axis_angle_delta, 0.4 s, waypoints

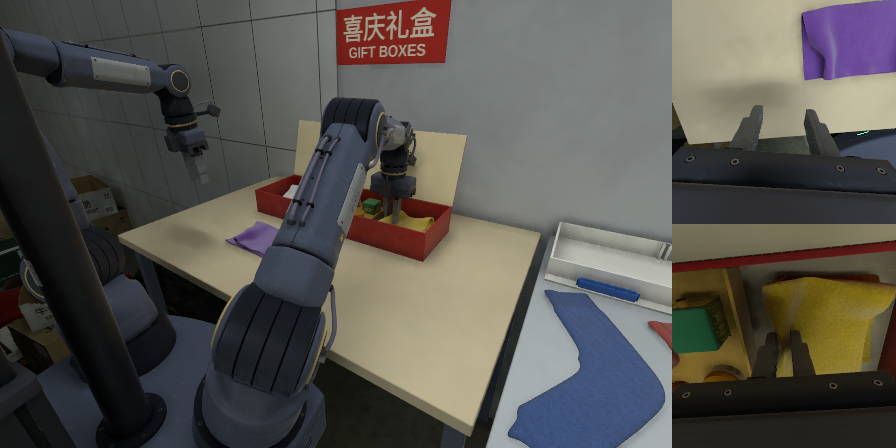R 639 -171 41, 0 0 -100, -16 -99 0, 14. L 399 259 180, 8 -3 -100, -33 -94 0, 46. Base. Camera -175 -413 433, 80 41 -44, 44 -90 -3

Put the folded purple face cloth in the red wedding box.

right position: 0.0 0.0 0.2; rotation: -0.82 -0.51 0.27 0.3; gripper: 3.4
left position: 0.0 0.0 0.0; rotation: 0.52 -0.21 -0.83 0.4
base: 0.0 0.0 0.0
